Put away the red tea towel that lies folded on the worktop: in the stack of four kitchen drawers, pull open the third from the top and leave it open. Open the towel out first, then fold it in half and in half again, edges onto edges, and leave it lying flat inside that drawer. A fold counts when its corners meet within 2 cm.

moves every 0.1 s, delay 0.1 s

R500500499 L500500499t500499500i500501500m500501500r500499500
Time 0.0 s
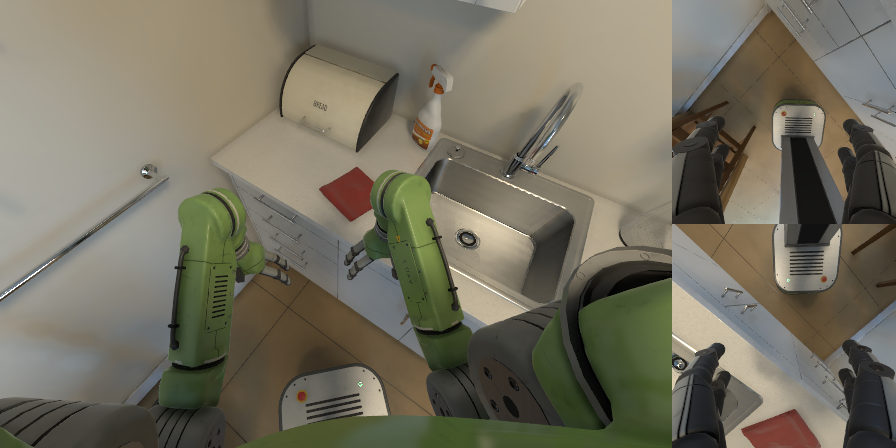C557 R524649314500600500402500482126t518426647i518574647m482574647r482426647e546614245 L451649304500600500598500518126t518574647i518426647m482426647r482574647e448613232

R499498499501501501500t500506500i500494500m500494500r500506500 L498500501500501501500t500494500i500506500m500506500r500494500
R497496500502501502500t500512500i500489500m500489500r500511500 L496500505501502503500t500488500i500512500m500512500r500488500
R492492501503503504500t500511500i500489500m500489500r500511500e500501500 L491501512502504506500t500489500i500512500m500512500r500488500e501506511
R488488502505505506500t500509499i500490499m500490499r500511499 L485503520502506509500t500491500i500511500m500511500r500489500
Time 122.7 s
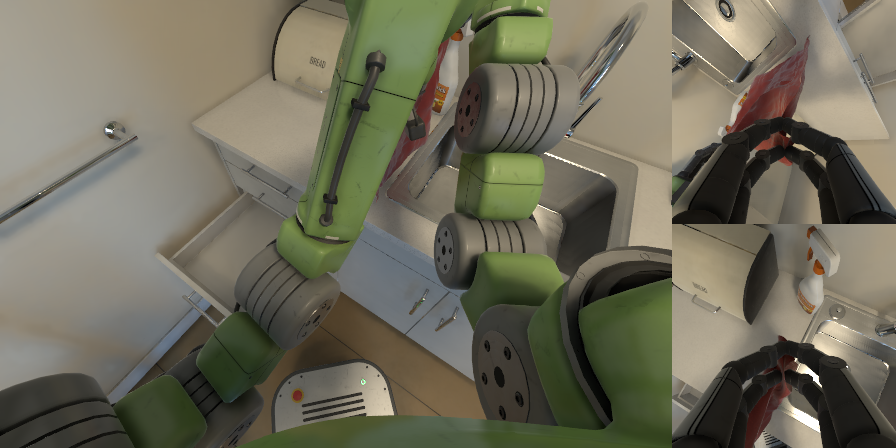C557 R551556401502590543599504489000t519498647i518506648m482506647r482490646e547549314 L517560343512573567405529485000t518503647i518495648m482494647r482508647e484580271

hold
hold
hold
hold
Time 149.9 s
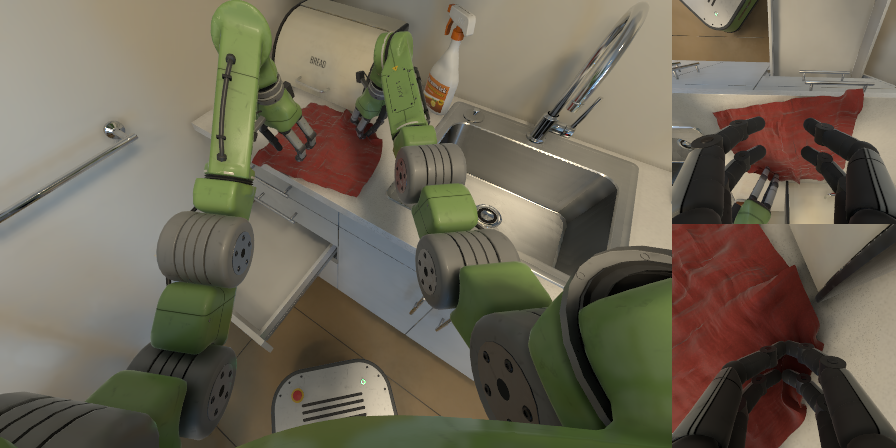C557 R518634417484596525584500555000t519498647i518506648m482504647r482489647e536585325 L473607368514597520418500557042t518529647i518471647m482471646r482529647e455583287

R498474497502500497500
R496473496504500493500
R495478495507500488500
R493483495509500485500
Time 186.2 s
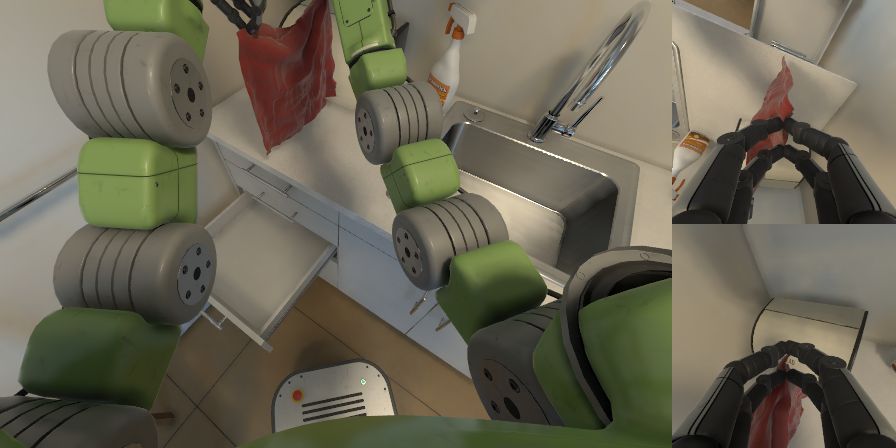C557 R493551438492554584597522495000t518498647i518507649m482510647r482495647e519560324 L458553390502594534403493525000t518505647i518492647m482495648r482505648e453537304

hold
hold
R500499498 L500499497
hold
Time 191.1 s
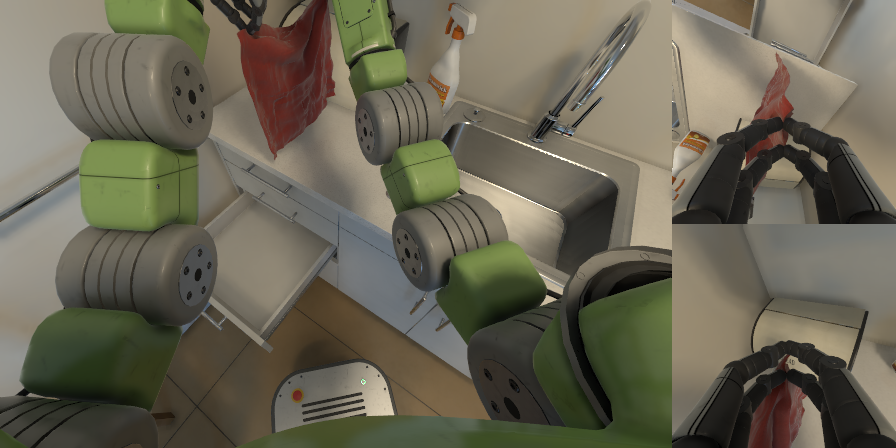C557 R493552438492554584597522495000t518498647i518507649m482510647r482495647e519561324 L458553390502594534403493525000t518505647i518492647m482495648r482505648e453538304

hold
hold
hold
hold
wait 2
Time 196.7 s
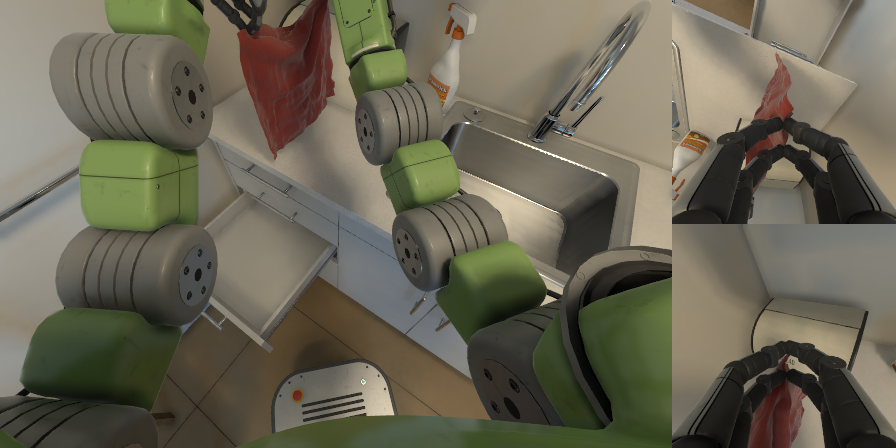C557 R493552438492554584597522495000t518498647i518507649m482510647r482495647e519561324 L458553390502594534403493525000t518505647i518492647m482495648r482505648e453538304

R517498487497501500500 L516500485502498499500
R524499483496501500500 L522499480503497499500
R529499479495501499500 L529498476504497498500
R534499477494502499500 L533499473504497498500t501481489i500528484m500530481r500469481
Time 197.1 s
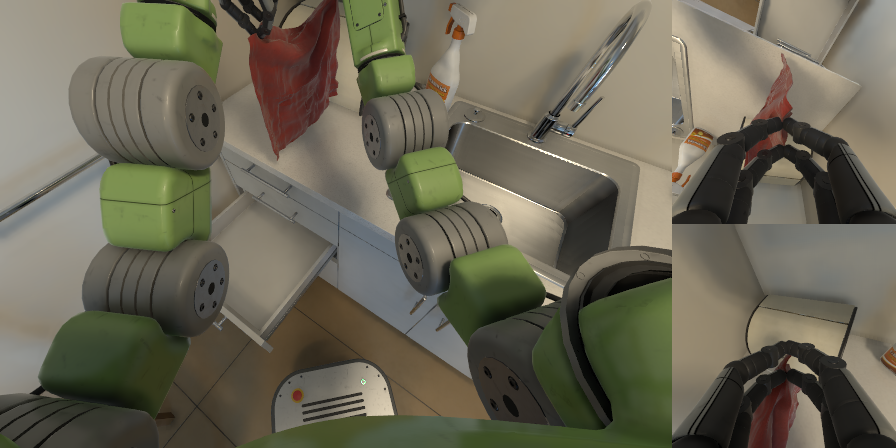C557 R500552433493557582597522493000t518498647i518507649m482510647r482495647e522563323 L465553385502593537403493522000t518505647i518492647m482495648r482505648e456542300

R537498475493502499500 L535499471504496498500t501478486i500532480m500534477r500465477
R538499474492502499500 L536499470505496498500t500475484i500536477m500538473r500461473
R538499474492502499500 L536499470505496497500t500472481i500539472m500542468r500458468
R537499474492502499500 L536499471504496497500t500469479i500542468m500545464r500455463
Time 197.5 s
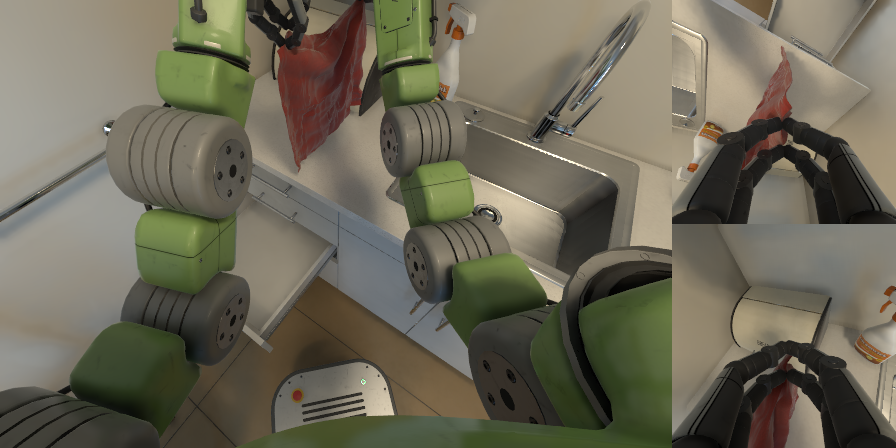C557 R514552424495564576597520489000t518498647i518507649m482510647r482495647e529566322 L478552374502590544401495516000t518505647i518492647m482496648r482505648e463549291

R537499474492502498500 L535498471504496498500t501467476i500545463m500547458r500452458
R537500474492502498500 L535499471504496498500t500469478i500543467m500545462r500454462
R538500474492502499500 L535499470505496498500t500475484i500536476m500539472r500461472
R538499474492502499500 L535499470505496498500t500481489i500528484m500531481r500468480
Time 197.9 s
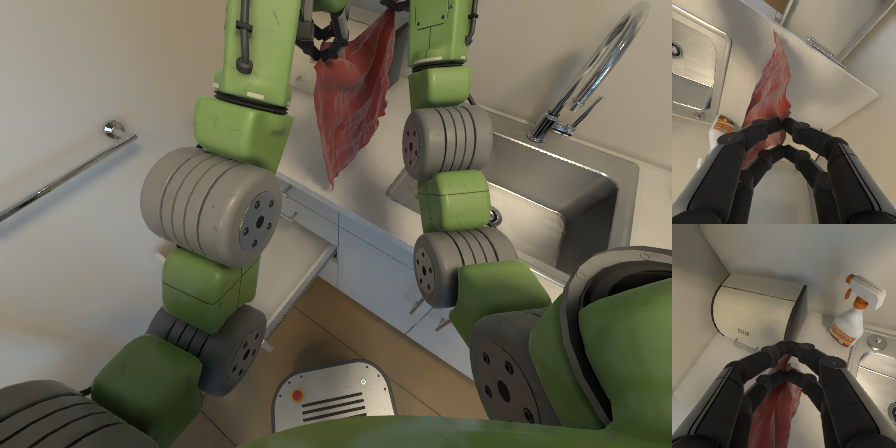C557 R530552414498572570597517485000t518498647i518507649m482510647r482495647e536565320 L493552363503586551401497510000t518504647i518493647m482496648r482505648e471554282

R537499475492502499500 L535498471505496497500t500483491i500525487m500527484r500472484
R534498476493502499500 L533499473504496497500
R531499478494502498500 L529499475504497498500
R525499482495502499500 L524499479503498499500e517508492
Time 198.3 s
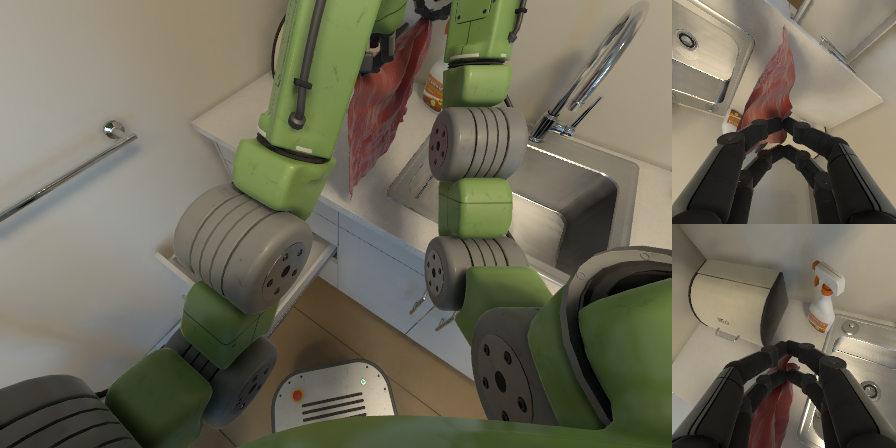C557 R545552404501578562597514481000t518498647i518507649m482510647r482495647e544562316 L508552352502582557400500504000t518505647i518492647m482496648r482505649e478558274

R519499486495501499500 L518499484502498499500e514507495
R513499490 L512500489501498499500e509503496
R507499493498501499500 L507500493501499499500
R501502497 L501502497
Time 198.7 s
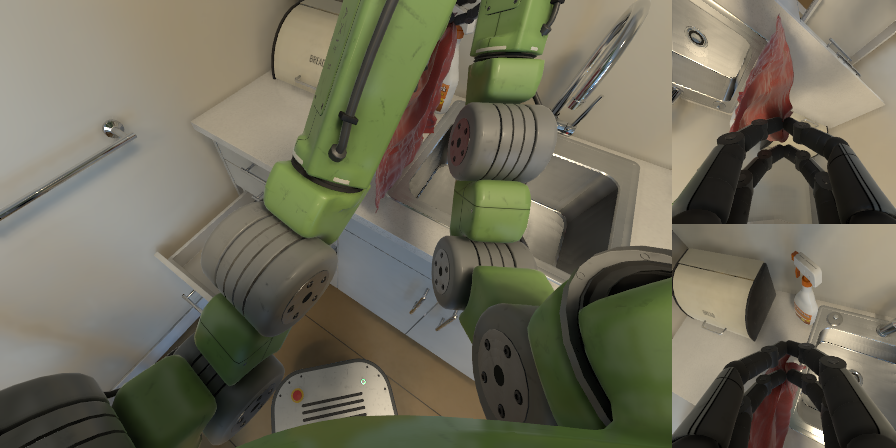C557 R554552399503582557597512479000t518498647i518507649m482510647r482495647e549559313 L516551346501580560400501501000t518505647i518492647m482496648r482505649e483560271

R496503500 L495503500500500498500
R491509504500500501500 L490508504500501497500
R487514507500499502500 L487514507500501497500
R484519510 L483520510499501497500
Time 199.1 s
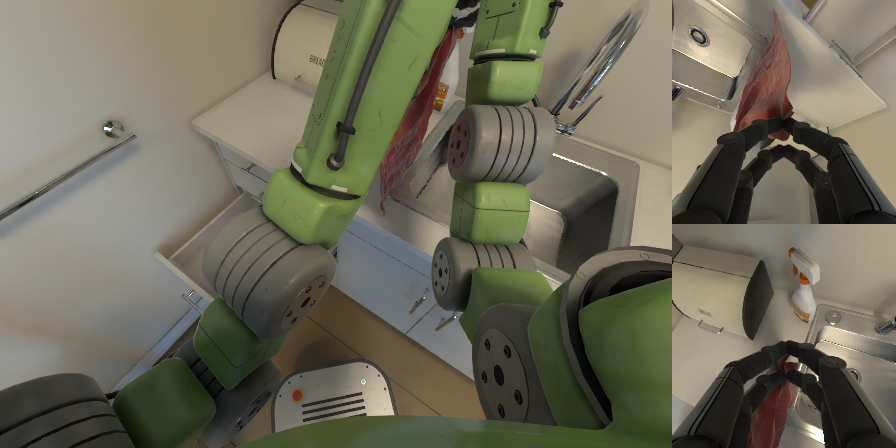C557 R554554399503582556597512478000t518498647i518507649m482510647r482495647e548561313 L516553346504580560400504501000t518505647i518492647m482496648r482505649e482562271

R481523511501499501500 L480523512497501497500
R477526513502499500500 L476526514495500497500
R474527514502499499500 L474528516493498499500
R472528516503498499500 L472529518491498500500
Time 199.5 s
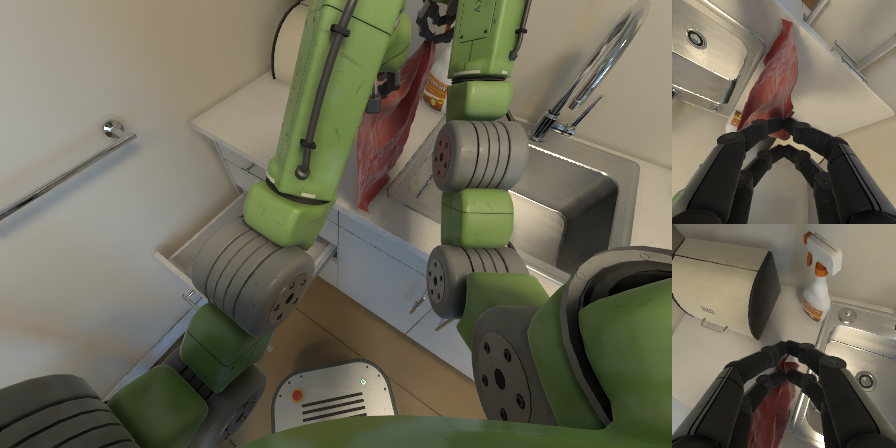C557 R546563404501582557597513479000t518498647i518507649m482510647r482495647e545568315 L508562351507582557400508502000t518505647i518492647m482496648r482505649e476569273

R472528516503498499500 L472530519490498501500
R472528516503498498500e492512503 L472530519490497501500e488509519
R472528516503498498500e491506498 L473530518490497501500e489508519
R471529516504498498500 L472530518491497500500
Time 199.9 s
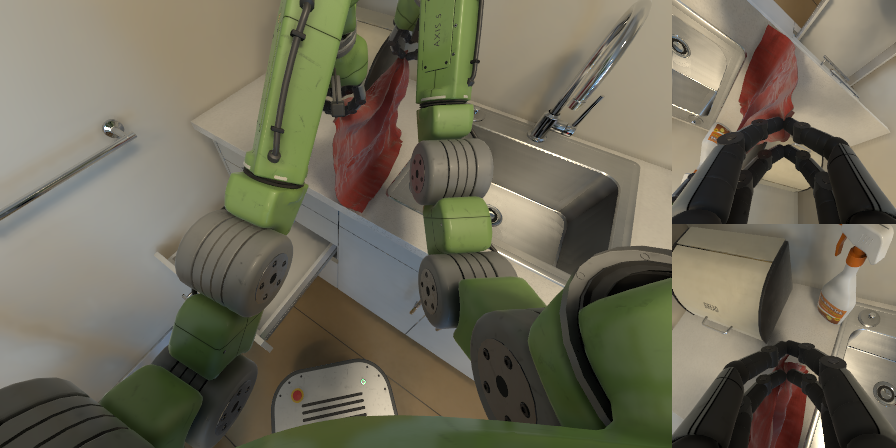C557 R535575411501580560598512482000t518498647i518507649m482510647r482495647e539576316 L497575359505589546400507498000t518505647i518492647m482496648r482505649e470571278

R471528515504498498500 L471530518491498501500
R471529515504498499500 L471531518492498501500
R472526516504498500500 L472528519493498501500
R473526516504498500500 L473527518495497501500
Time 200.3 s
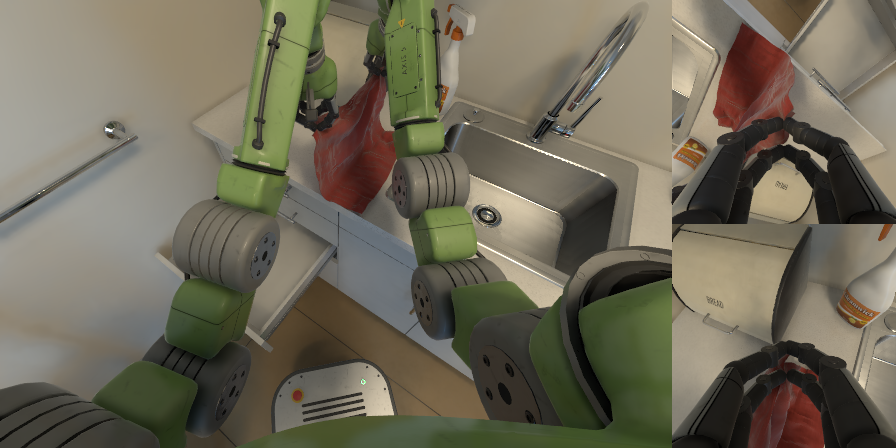C557 R524588418501577563598510486000t518498647i518507649m482510647r482495647e533583316 L486589367503594534400505494000t518505647i518492647m482496648r482505649e465574285

R473524515504498500500 L474526516496497501500
R474524514504498500500 L474525515497498500500
R474524514504497501500 L473525515497498500500
R474524514504497501500 L473526516498498501500
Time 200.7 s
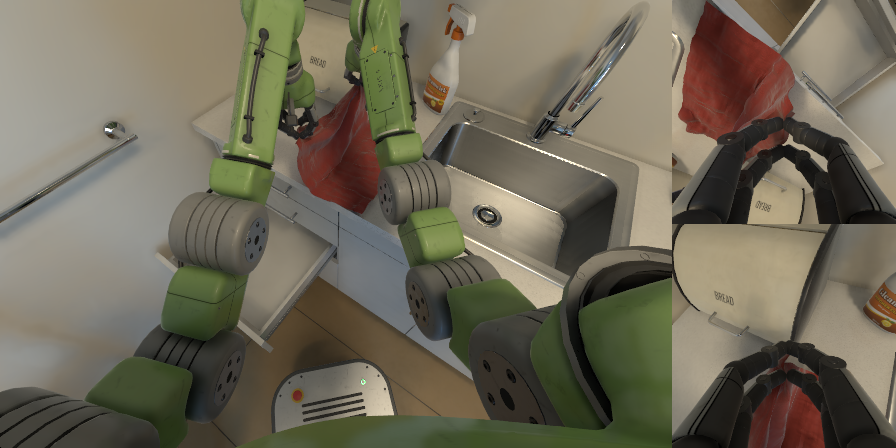C557 R513599425500574567599511489000t518498647i518507649m482510647r482495647e528588316 L475600374501596527401504490000t518505647i518492647m482496648r482505649e460577290

R474524515504497501500 L473525517498497501500t500481489i500527484m500530481r500469481
R474525515504497501500 L473525517498497501500t500478487i500532481m500534478r500465477
R474524515504498502500 L474525516498498501500t500475484i500536476m500538473r500461472
R475523514504498502500 L475525515499498501500t500472482i500539472m500541468r500458468
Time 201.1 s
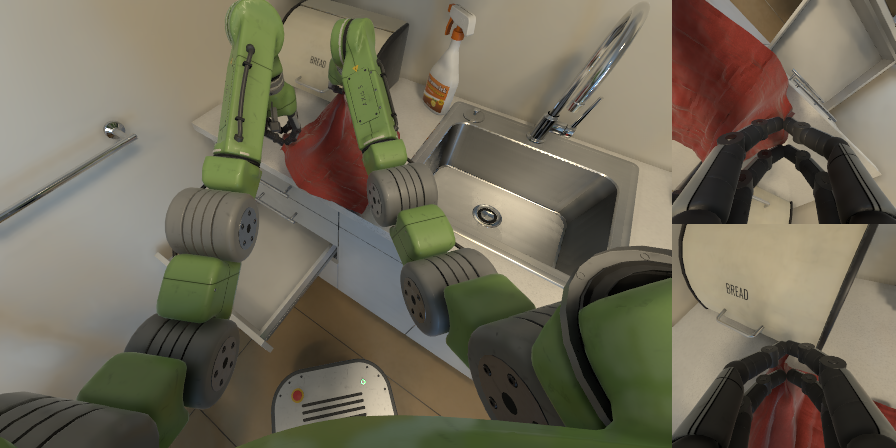C557 R502609432496571570599512493000t518498647i518507649m482510647r482495647e525591318 L464611381499597523401502486000t518505647i518492647m482496648r482505648e456580296

R477521513504498501500 L476523514499498501500t500469479i500542468m500545464r500455463
R480518510504498501500 L480518512499498501500t500467476i500545463m500547459r500452458
R484514507503498501500 L484514509
R490509505 L490510505500499500500
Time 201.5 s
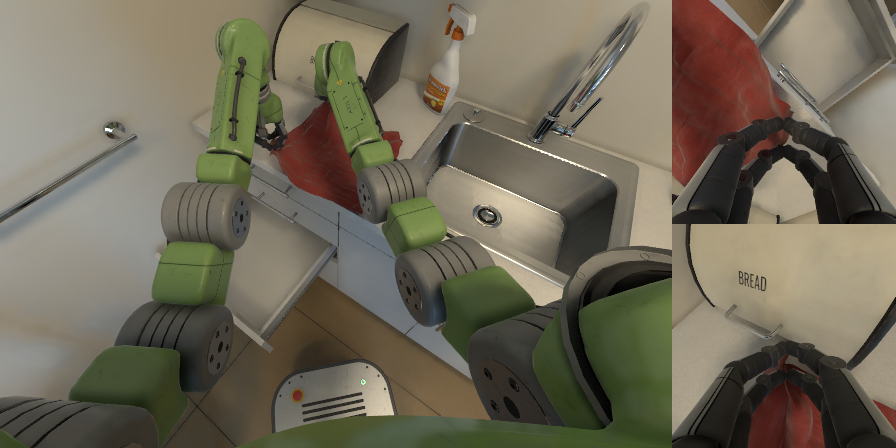C557 R492619438493568573599514496000t518498647i518507649m482510647r482495647e521591319 L455621388497598520401501484000t519504647i518493647m482496648r482505648e452582301

R494505502501499500500 L494506502t500470479i500543467m500545463r500454462
R498502500 L497501500t500475484i500536476m500539472r500461472
Lt500481489i500529483m500531480r500468480
Lt500484491i500525487m500527484r500472484
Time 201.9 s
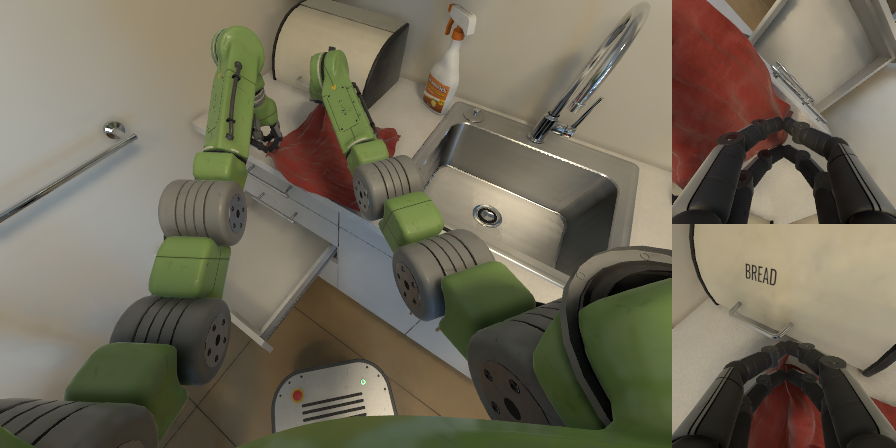C557 R489622440492566574599515498000t518498647i518507649m482510647r482495647e520590320 L451624390497598520401501483000t519504647i518493647m482496648r482505648e450583302

Re500506501
Lt500483491
hold
hold
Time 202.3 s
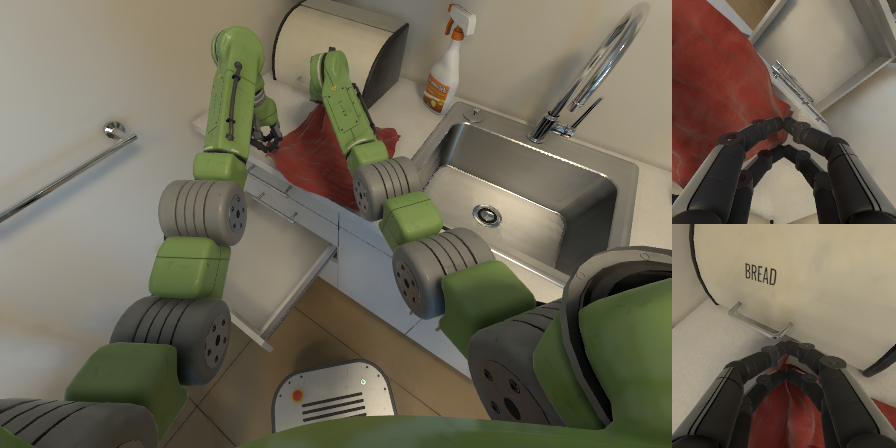C557 R489622440492566574599515498000t518498647i518507649m482510647r482495647e519591321 L451624390497598520401501483000t519505647i518492647m482496648r482505649e450583302

hold
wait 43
R499500498501501499500 L499501499500502500500
R497502499502502497500 L498503500500504501500
R493506500504503493500 L496506502500508501500
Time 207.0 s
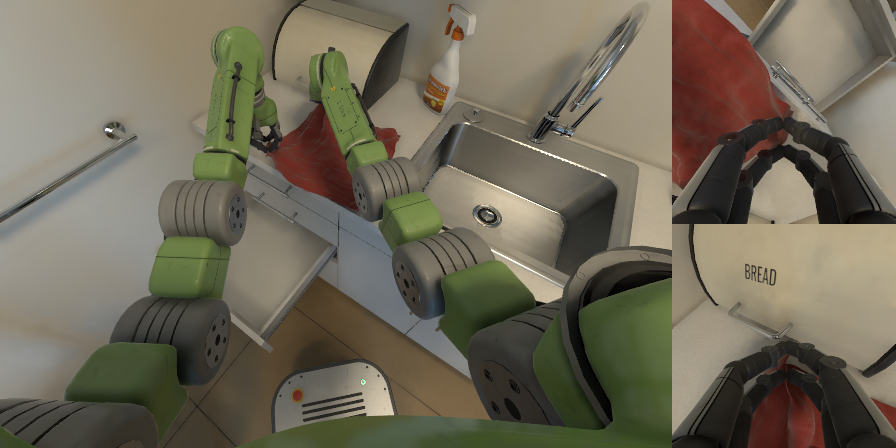C557 R489622440492566575599514498000t518498647i518507649m482510647r482495647e519591321 L451624390497598520401501484000t519505647i518492647m482496648r482505649e450583302

R492509501505504490500 L495508503500510500500
R493512500504504491500 L497511503500510500500
R496512498503504493500 L500512502500508500500
R501512496502502496500 L504513500
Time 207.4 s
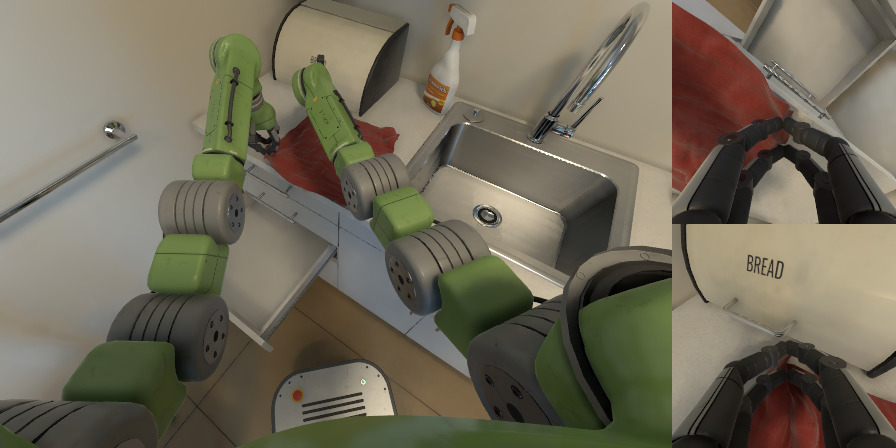C557 R487626441504562578600502493000t518498647i518507649m482510647r482495647e515589320 L450629392499598520400500497000t519505647i518492647m482496648r482505649e449584303

R505512495 L507513499
R508511495 L509511498r500471483
R507510495 L508509499
hold
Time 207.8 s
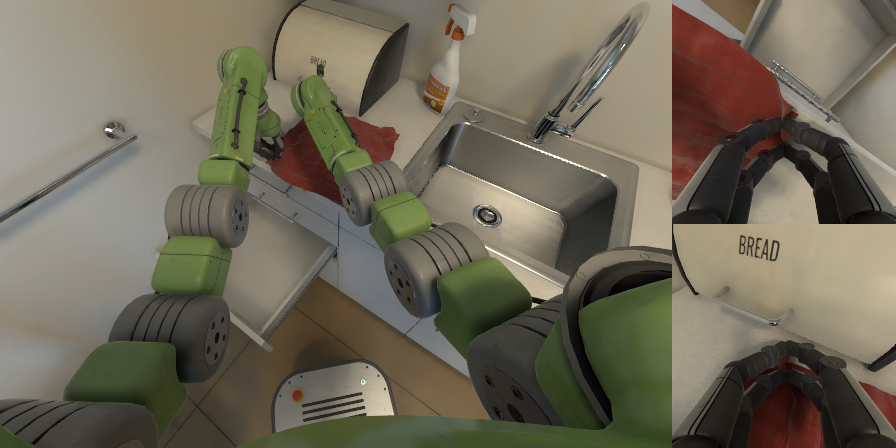C557 R488631440506561579600500492000t518498647i518507649m482510647r482495647e514592319 L452634392500598520400500500000t519505647i518492647m482496648r482505649e450587303

hold
L500501498
R501500498 Lt500480489i500529483m500532480r500467479
Lt500477486i500534479m500536475r500463475
Lt500474483i500537474m500540471r500459470
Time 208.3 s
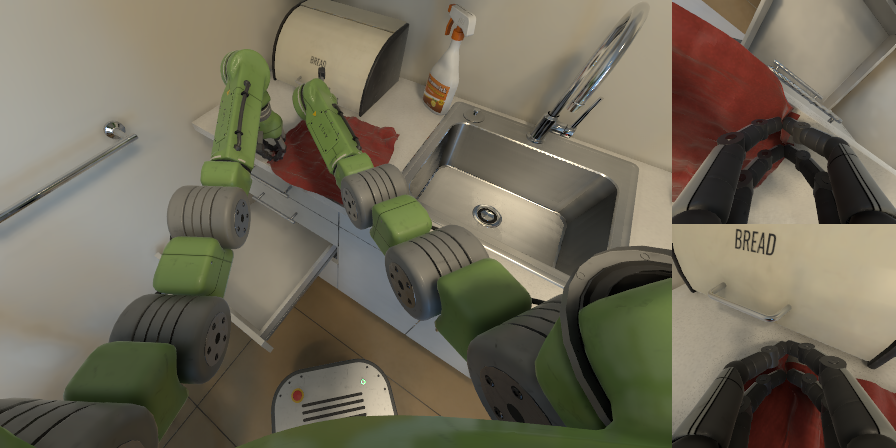C557 R488632440506561579600500492000t518498647i518507649m482510647r482495647e515593319 L453634392500598520400500500000t518505647i518492647m482496648r482505649e451587304

Lt500471480i500541470m500543466r500456465
Lt500468477i500544465m500546461r500453460
Lt500467476i500545463m500547459r500452458
hold
hold
Lt500468477
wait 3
Li500545464
Rt500527481i500457467m500459472r500537472 Lt500473482i500539472m500540468r500459468
Rt500510492i500478486m500478488r500518489 Lt500489493i500520489m500519487r500480487
Rt500494499i500500497m500497498r500498499 Lt500504499i500501498m500498497r500501497
Rt500491500i500505498m500501499r500494500 Lt500506500i500496500m500493499r500506498
Rm500502499r500493500 L500500499t500506500i500495500
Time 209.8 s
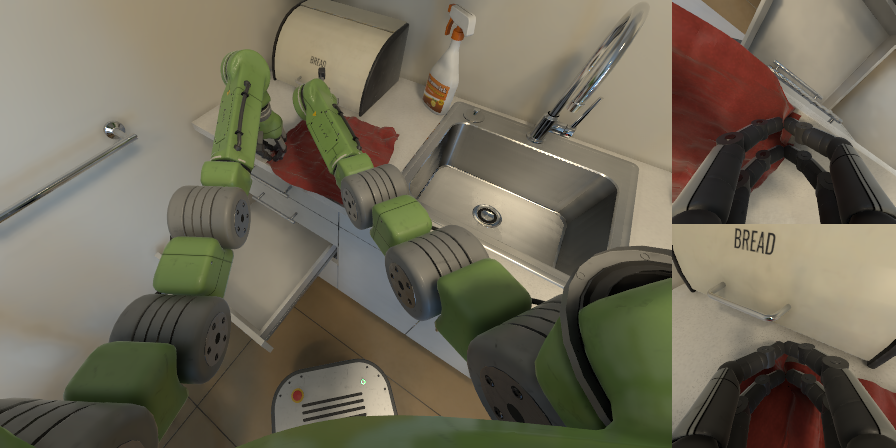C557 R488632440506561579600500492000t519494646i518507647m482509647r482493646e515593319 L453635392500598520400500500000t518508646i518492646m482494646r482506647e450587304

Rt500496500m500503500
Rt500499500 Lt500503501i500496501
Rt500499500i500502500m500504501r500496501 Lt500504501i500494501m500497500r500503501
Rt500497500i500504500m500507501r500494501 L499500499t500505501i500494501m500497500r500503501
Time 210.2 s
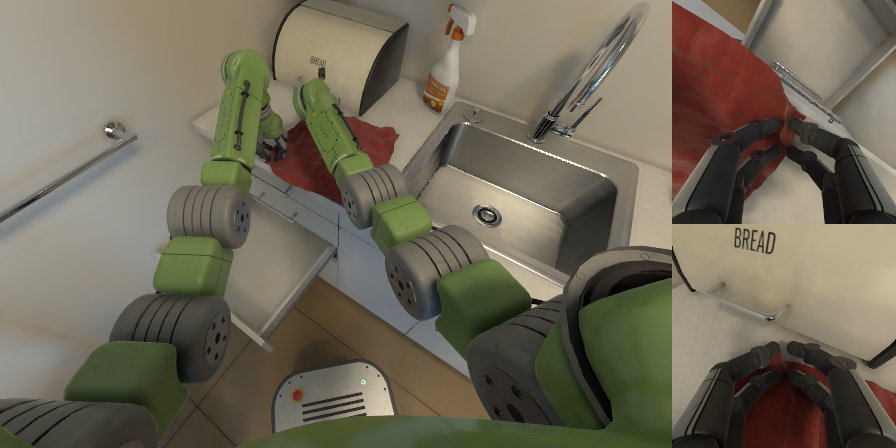C557 R488633440506561579600500492007t519488647i518511646m482511646r482488646e515594319 L453635392500598520400500500007t518512646i518489646m482489647r482511646e450587304

Rt500498500i500502500m500505501r500496501 L498500499i500494501
Rt500494500i500506500m500509500r500491500 L496500499t500507500i500492500m500496500r500505500
Rt500498500i500502500m500505500r500495500 L496500499t500505500i500494501m500498500r500503500
Rt500493500i500507500m500510500r500490500 L496500499t500508500i500491500m500494500r500506500
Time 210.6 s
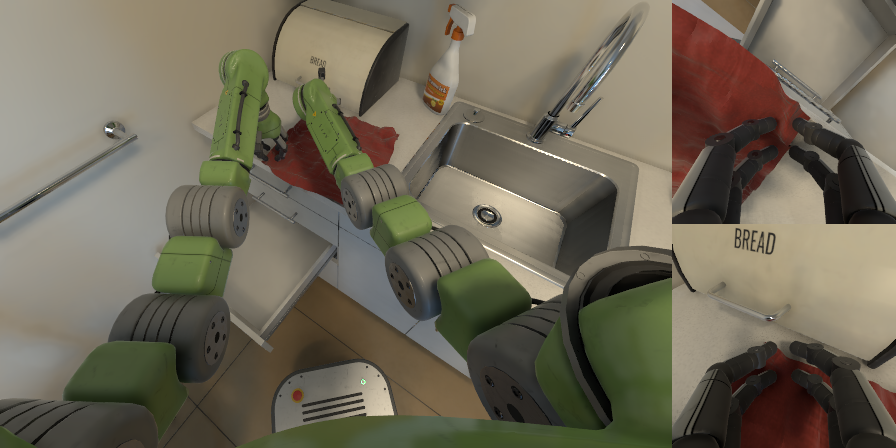C557 R488632440506561579600500492013t519485647i518514646m482516647r482483647e515594319 L452635392500598520400500499017t518516647i518484646m482486647r482514647e450587304

Rt500498500i500503500m500506500r500495500 L496500499m500496500r500504500e498503501
Rt500493500i500508500m500511500r500490500 L496500499i500490500m500493500r500507500e498503501
Rt500497500i500503500m500506500r500497500 L496500499t500501500m500496500r500504500e498501501
Rt500492500i500508500m500511500r500492500 L496500499t500503500i500490501m500493500r500506500e498499501
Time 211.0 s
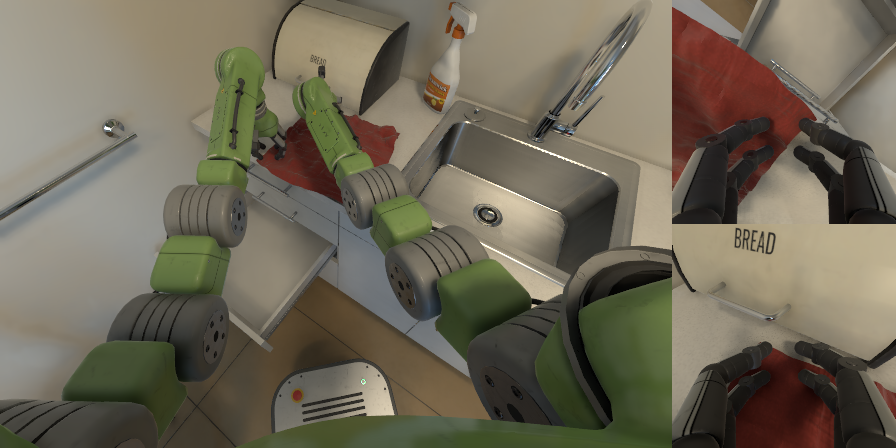C557 R488631440506561579600500492027t519479647i518521646m482526646r482474646e515593319 L450634392500598520400500500033t518524647i518475646m482479647r482521647e449587304

Rt500497500i500503500m500506500r500501500e500496502 L496500499t500501500i500494501m500496500e498500502
Rt500493500i500508500m500510500r500495500 L496500499t500503500i500494501m500496500r500504500
Rt500497500i500504500m500505500r500498500 L496500499
Rt500494500i500507500r500495500 L497500499i500498500m500498500
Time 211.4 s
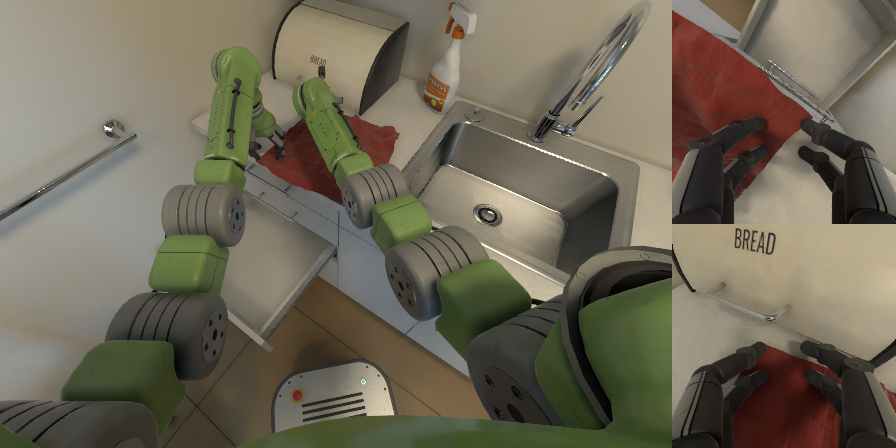C557 R488632440506561579600500492040t519472647i518528647m482535646r482471646e515593319 L449634393500598520400500500042t518526647i518468647m482474647r482526647e448587304

Rt500496500m500500501
Rm500499501r500496500 Li500502500
Li500503500
R501496497m500498500r500499500 L500496498i500504501
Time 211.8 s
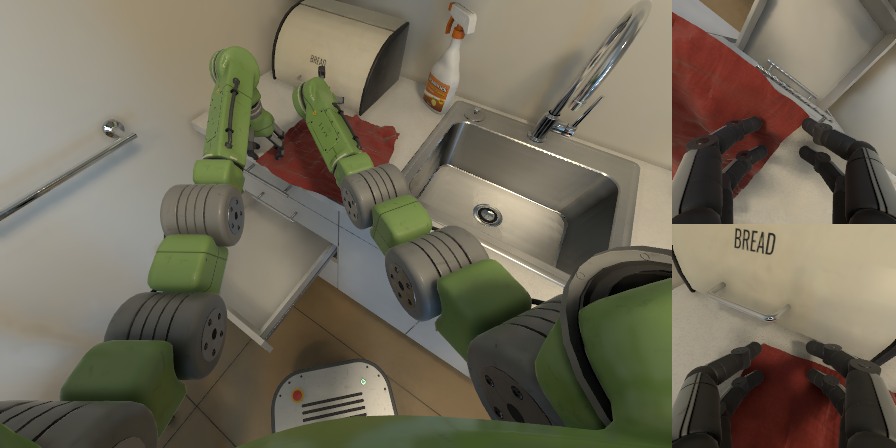C557 R488632440506561579600500492049t519467647i518533647m482535647r482467646e515593319 L448634393500598520400500500044t518527647i518467646m482473647r482526647e448587304

R501490496 L499490498i500505501
R502480493r500501500 L499479498i500504500
R504470489500501500500 L499469498501501500500
R512469484498502500500 L504465492501504500500
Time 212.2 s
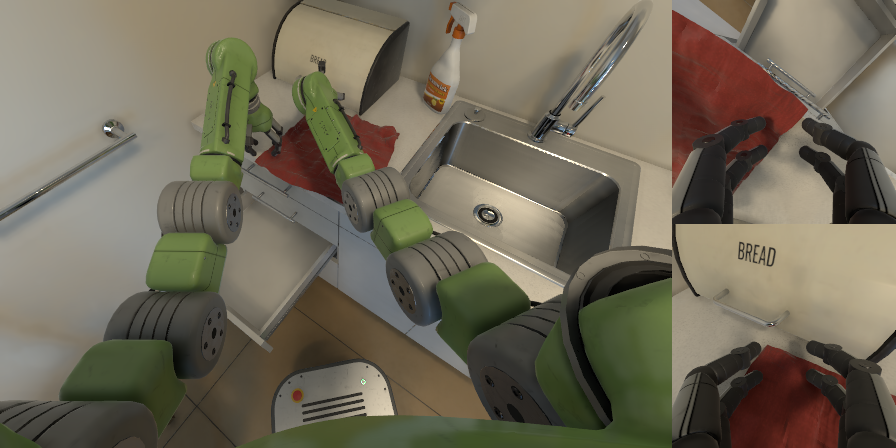C557 R489628439506561579600500492050t519467647i518533647m482534647r482466646e515594317 L448630392500598520400500499040t518527647i518472647m482473647r482526647e448585304

R521471480495503501500 L510466485501508500500
R533477477491505502500 L519474477502512500500
R541480474488507503500 L526480471502516499500
R547483473487509503500 L530485466502519499500
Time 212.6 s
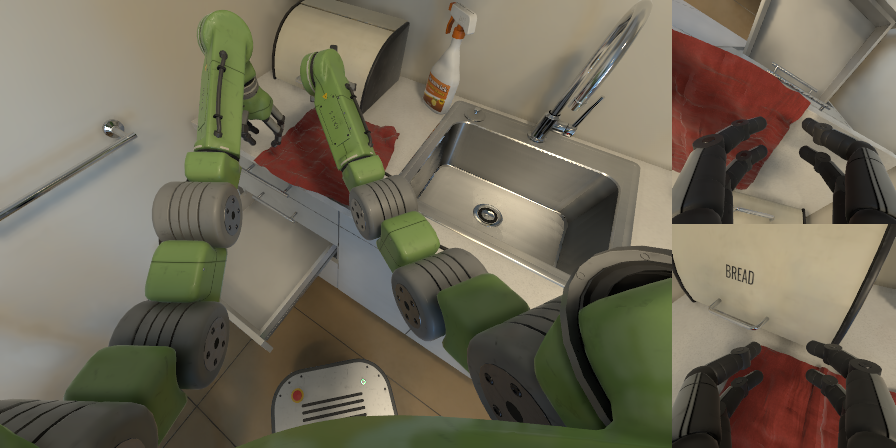C557 R499616431509567573599501487050t519467647i518533647m482533647r482467646e518596315 L453616386503597522401500512039t518527647i518473647m482473647r482526647e449582301

R547483472487509503500 L531486465502520499500
R547483472487508502500e518490504 L531486465502519499500
R546484472486508502500e519489507 L531486466502519499500
R543485475487508502500e518486506 L528488469502518499500e505502489
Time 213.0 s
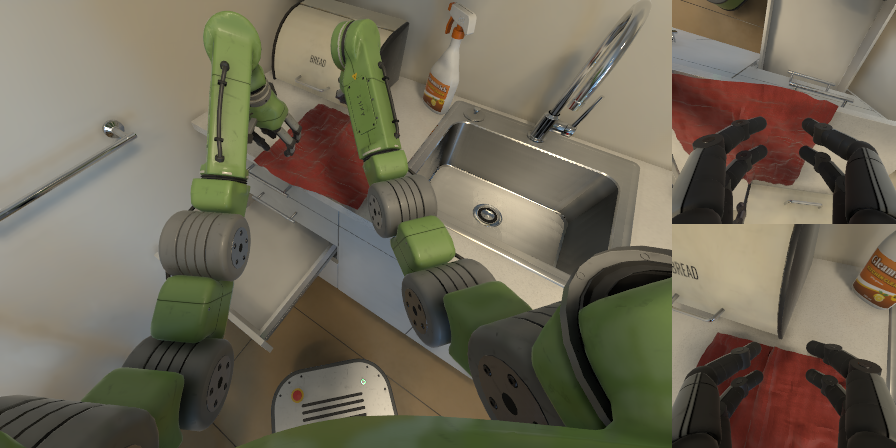C557 R517610419514579559597502476050t519467647i518533647m482533647r482467646e526595315 L465610373510596525407500538039t518527647i518473647m482473647r482526647e453587291

R537487478489507502500e510490505 L525490473501516499500e506501485
R527490484492505502500e508495505 L518492480501512499500e503497487
R518494489494504501500e506498506 L512495486500508499500e502495491
R510496494 L505497493e500497496
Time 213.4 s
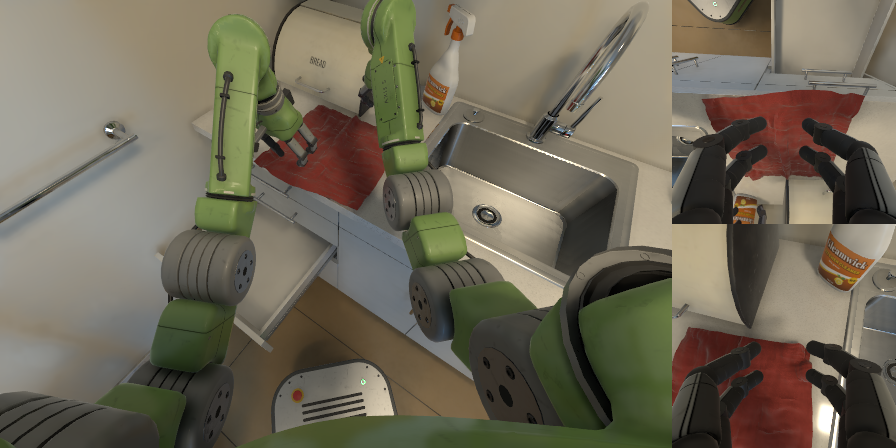C557 R531606412515587547595501468050t519467647i518533647m482533647r482467646e532593317 L474607364516596525417499556039t518527647i518473647m482473647r482526647e455588283

hold
hold
hold
hold
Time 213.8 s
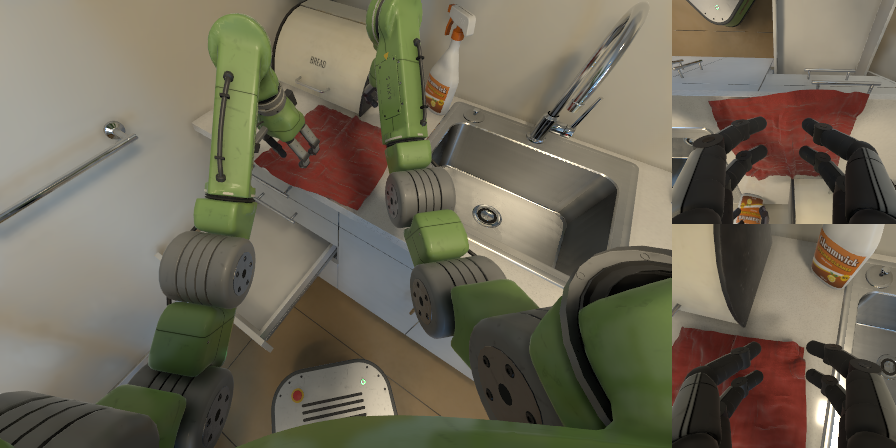C557 R532606411516588545594500466050t519467647i518533647m482533647r482467646e533592317 L475607363517596524418500557039t518527647i518473647m482473647r482526647e455587282

hold
hold
R499499499
Re500488497
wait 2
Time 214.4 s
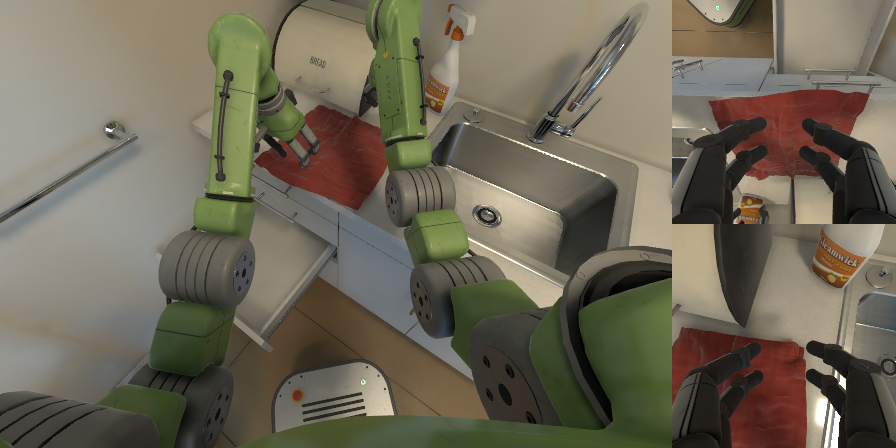C557 R532606411516588545594500466050t519467647i518533647m482533647r482467646e533592317 L475607363517596524418500557039t518527647i518473647m482473647r482526647e455587282

L500499499
R500501499
R500503500499498500500
R501508501498495500500
R502514502498491501500
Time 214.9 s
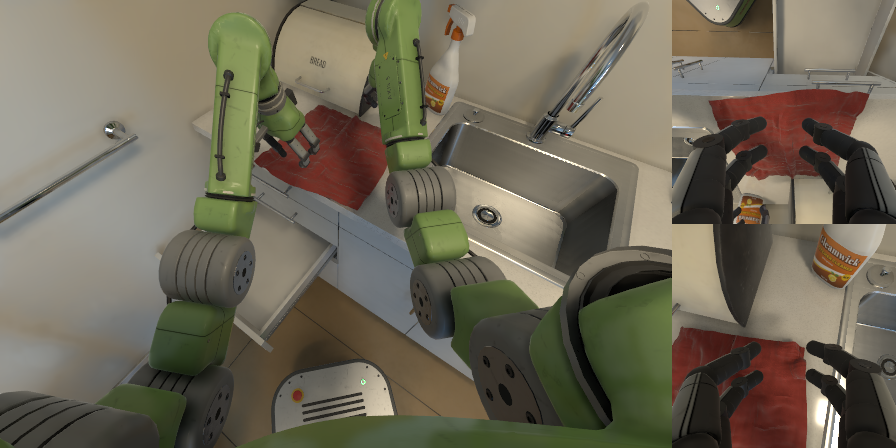C557 R532606411516588545594500466050t519467647i518533647m482533647r482467646e533592317 L475607363517596524418500557039t518527647i518473647m482473647r482526647e455587282

R502521504497488501500
R503526505495485501500
R503529506495483500500
R504530507495483501500
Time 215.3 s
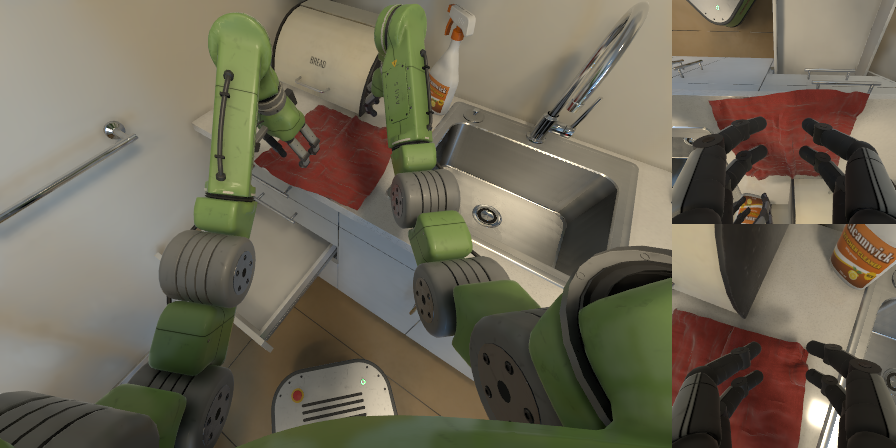C557 R533615413508590542598499482050t519467647i518533647m482533647r482467646e536594318 L475607363517596524418500557039t518527647i518473647m482473647r482526647e455587282

R503529506495484501500
R503524505496486501500
R501520503497489500500
R501516502498493500500
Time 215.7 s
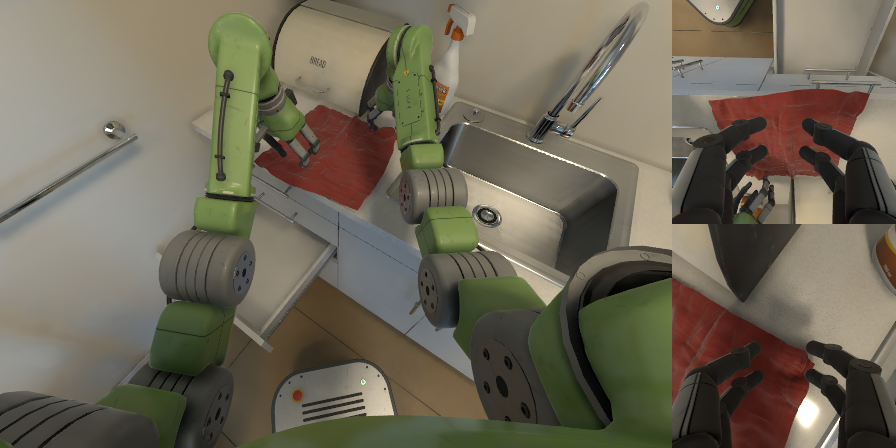C557 R534627416498593536600500505050t519467647i518533647m482533647r482467646e540594320 L475607363516596524418500557039t518527647i518473647m482473647r482526647e455587282

R500513500500496500500
R500511499
R500508498500499500500
hold
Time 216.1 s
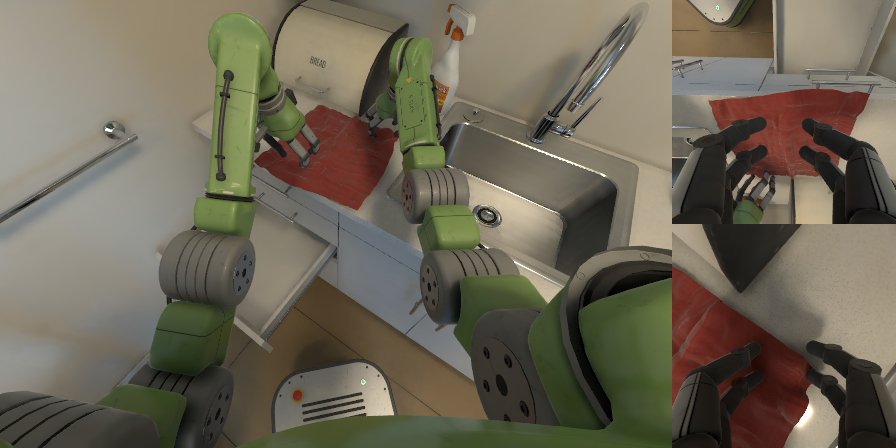C557 R534634417496594534599500512050t519467647i518533647m482533647r482467646e541595320 L475607363516596524418500557039t518527647i518473647m482473647r482526647e455587282

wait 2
Rt500497500i500503500m500503500r500497500
R500502499m500504500r500496500
R502502499r500496501
R503501499t500495500i500505500m500508501r500492501
